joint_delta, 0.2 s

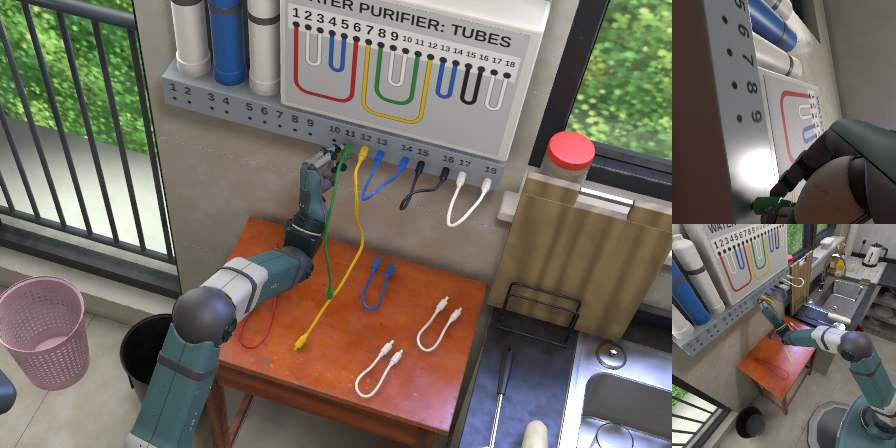R joints 3 35 96 -87 -31, 762 -46 430, 91 -36 21, -5 41 91, 1, tips 14 36 123, 16 58 125, 7 45 63. Torso joints 513. Base. Camera -333 -455 1649, 59 22 -78, 40 -91 4

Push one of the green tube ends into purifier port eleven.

R500517476512500499t506532484i506467482m500500500 B500500500
